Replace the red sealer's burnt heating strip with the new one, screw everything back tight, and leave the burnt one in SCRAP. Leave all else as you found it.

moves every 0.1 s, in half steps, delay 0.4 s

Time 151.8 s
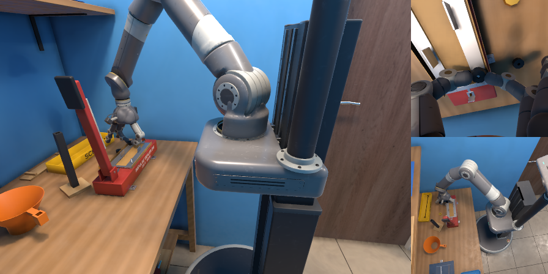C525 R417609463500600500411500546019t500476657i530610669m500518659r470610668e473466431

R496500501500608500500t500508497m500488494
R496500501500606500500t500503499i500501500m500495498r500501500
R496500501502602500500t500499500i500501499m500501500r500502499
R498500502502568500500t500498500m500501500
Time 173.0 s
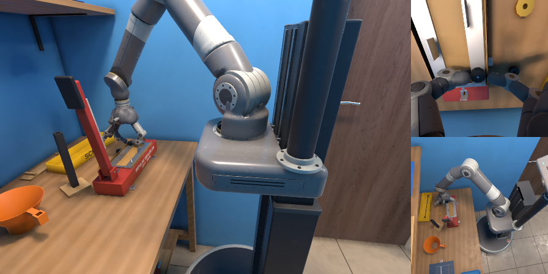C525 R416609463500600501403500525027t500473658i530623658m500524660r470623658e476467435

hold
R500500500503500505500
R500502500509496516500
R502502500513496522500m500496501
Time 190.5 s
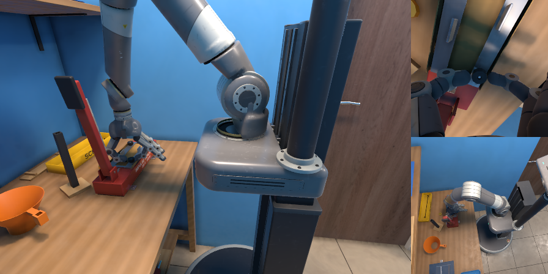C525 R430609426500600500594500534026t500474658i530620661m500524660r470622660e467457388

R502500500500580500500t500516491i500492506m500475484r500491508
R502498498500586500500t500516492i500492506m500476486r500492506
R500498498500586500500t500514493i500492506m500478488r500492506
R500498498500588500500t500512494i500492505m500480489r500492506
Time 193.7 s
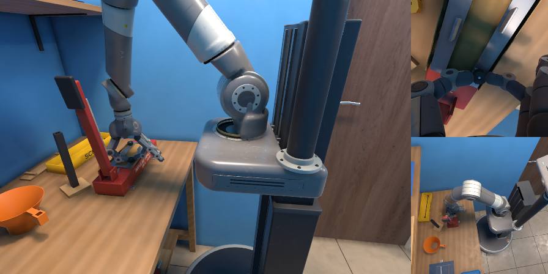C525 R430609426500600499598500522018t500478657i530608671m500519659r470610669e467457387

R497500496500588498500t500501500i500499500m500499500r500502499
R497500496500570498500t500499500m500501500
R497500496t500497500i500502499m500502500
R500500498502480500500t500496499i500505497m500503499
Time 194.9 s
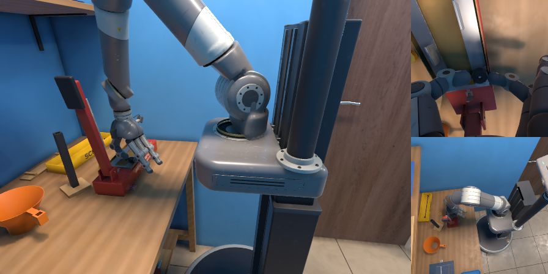C525 R430609426500600500596500472027t500474657i530608670m500524660r470607671e465459381

Rt500502499m500496499r500502498
R502500500500512500500t500508495i500499501m500485492r500495504
R502500500500556500500t500515491i500494505m500475485r500493506
R502500498500580500500t500515491i500490508m500475485r500492506
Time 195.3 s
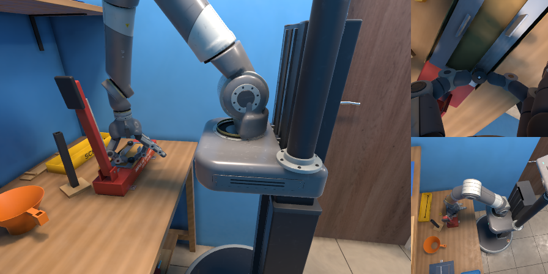C525 R430609426500600500590500544024t500475658i530617664m500522660r470620661e468456391

R502498498500588500500t500515492i500491507m500476486r500492506
R500498498500588500500t500514493i500492506m500478488r500492506
R499500496500586500500t500512494i500492505m500481490r500492505e489510467
R499500496500586500500t500510495i500492505m500482491r500492505
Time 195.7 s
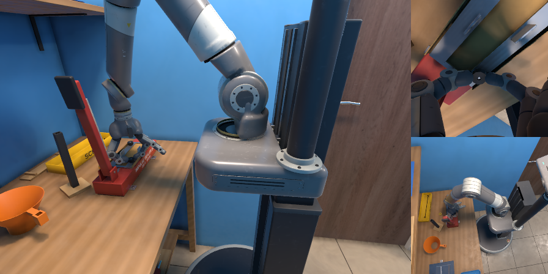C525 R429609426500600500582500557018t500478657i530623658m500519659r470622659e468457391

R499500496500586500500t500509496i500492505m500484492r500492505
R497500496500586500500t500505498i500498501m500491496r500498502
R497500496500586498500t500501500i500504498m500499500r500504498
R497500496500568498500t500499500m500501500
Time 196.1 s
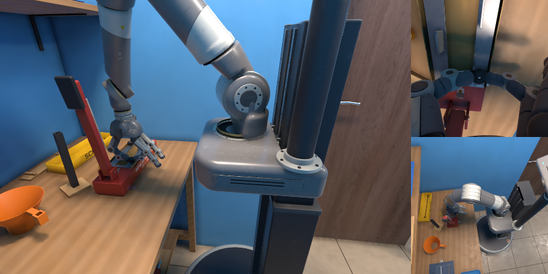C525 R430609426500600500599500486017t500479657i530611668m500519659r470611667e466459383

Rt500497500m500502500r500504497
R500500498500480500500t500496499i500501499m500503499
R500500500500430500500e513482536
R500500502500402500500
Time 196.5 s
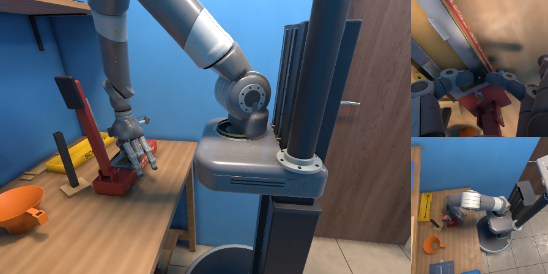C525 R430609426499600499575500434018t500478658i530605671m500520660r470606671e462462374

R500500502500392502500t500499500i500503498m500501500r500503498
R500500500500392502500i500508494r500508494
R500500502500392500500i500509493r500509493
R500500502500392500500t500505501i500512490m500496501r500512491
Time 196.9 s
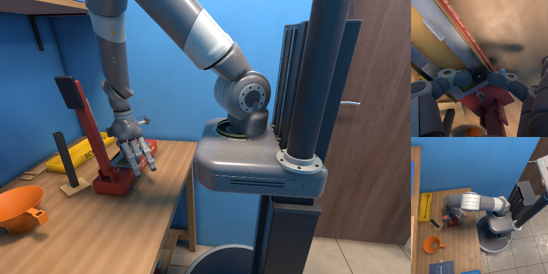C525 R430609425500600499570499429024t500475657i530610668m500523660r470610668e463462376

R498498502500392500500i500508493
R500498502500416500500m500496501
R500500500t500501499i500501499m500496498
R502500500500514500500t500508495i500495504m500486492r500496503
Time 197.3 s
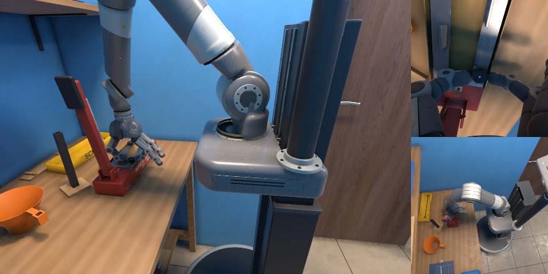C525 R430609426500600500599500514027t500473657i530617664m500524659r470616663e467458386

R502500498500556500500t500514492i500493506m500477486r500493506e495502487
R502500498500580500500t500514492i500492506m500478486r500490508
R502500498500588500500t500514493i500492506m500478488r500492506
R500500498500588500500t500513494i500492506m500480489r500494504
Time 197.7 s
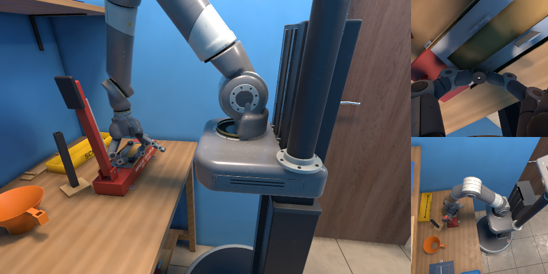C525 R429609426500600500575500566021t500477658i530624657m500521661r470625657e469456392

R499500496500586500500t500511495i500492505m500481491r500498502
R499500496500586500500t500510495i500492505m500483491
R499500496500586500500t500509496i500492505m500484492r500502499
R499500496500588500500t500505498i500498502m500491496r500499500
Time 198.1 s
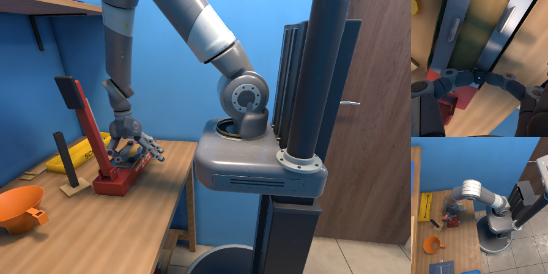C525 R430609426500600500598500520018t500478657i530616664m500519659r470611668e467457387

R497500496500588498500t500501500i500504498m500499500r500498501
R497500496500568498500t500499500m500501500
Rt500497500i500504497m500502500
R500502498500480500500t500496499m500503499
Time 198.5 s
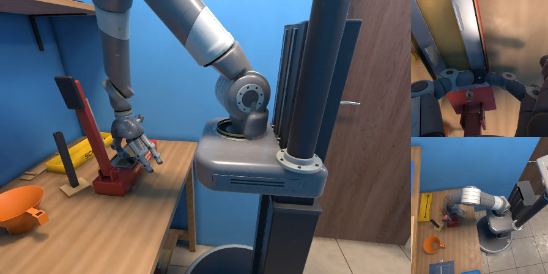C525 R430609426499600500589500455017t500479657i530606670m500519660r470609670e464460379

R500502500500430500500e514482538
R500500502500402500500
R500498502500392502500t500499500i500502499m500501500r500507495
R500498500500392502500i500508495r500510494
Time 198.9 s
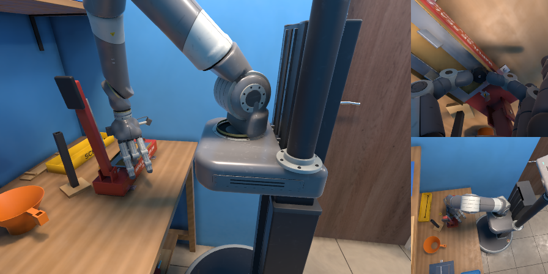C525 R429609425500600499558500419022t500477658i530610668m500522660r470602674e461463372

R500500502500392500500t500499501i500510493r500517488
R500500502500392500500t500505501i500511491m500496501r500522483
R498500502500392500500
R500498500500414500500m500495500
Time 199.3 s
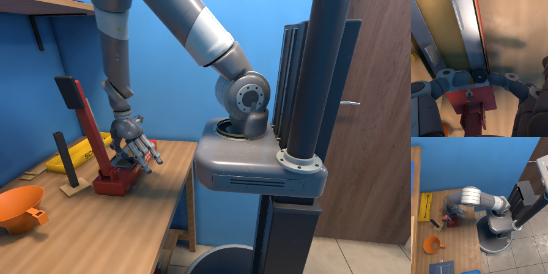C525 R429609426500600500596500472027t500474657i530611667m500524660r470602674e465459381

R500498500500458500500t500501499m500496498
Rt500507496i500495504m500486492r500502498
R500500500t500513492i500493506m500477486r500497502
Rt500514492i500493506m500477486r500494505
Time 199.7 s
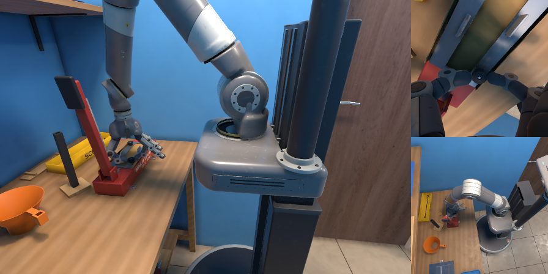C525 R429609426500600500585500553023t500476658i530623659m500522660r470618663e468456390

R500500500500518500500t500514494i500492506m500479489r500494505
R500500500500552500500t500512494i500492506m500481490r500496503
R500500498500580500500t500511495i500492506m500482491r500496503
R502500498500588500500t500509495i500492505m500484492e488508472
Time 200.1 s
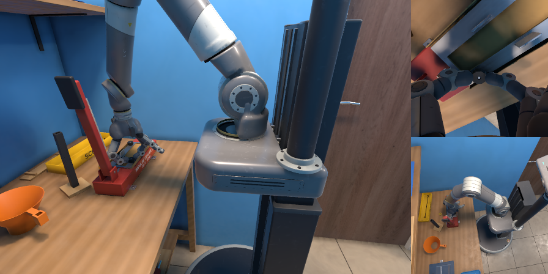C525 R429609426500600500573500568018t500478657i530621660m500519659r470618663e469456392

R500500498500588500500t500508496i500492505m500485493r500497502
R500500498500588500500i500492505m500487494
R499500496500588500500t500507497i500492505m500488494
R499500496500588498500t500506497m500488494
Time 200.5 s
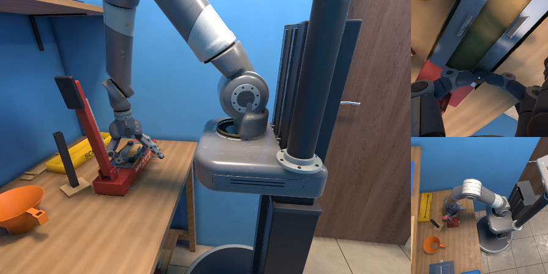C525 R430609426500600500592500538017t500479657i530612667m500519659r470611668e468457388

R499500496500588498500t500503498i500498501m500493497
R497502496500588500500t500501500i500504498m500499500
R497500496500568500500t500499500i500505497m500501500e490514471
Rt500497500m500502500
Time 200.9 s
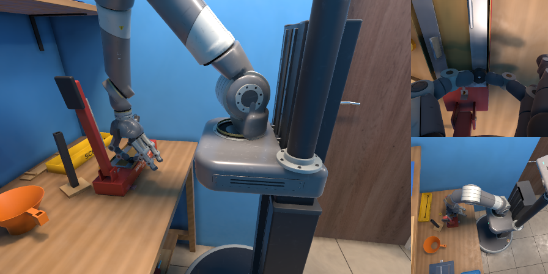C525 R430609426499600500598501480017t500479657i530604672m500519660r470608670e465459381

R500502500500482500500t500496500m500503500
R500502500500432500500
R500500502502400500500m500502500
R501500504500392500500i500506496m500502500r500505497
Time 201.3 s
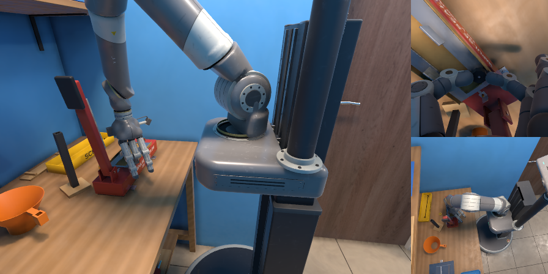C525 R430609425500600499561500421020t500477658i530603673m500521660r470608670e462463373

R502500502500392500500i500511493r500509493
R500498502500392500500
R500498500500392500500t500506501i500515488m500495500r500513489
R498500502500392500500m500499500
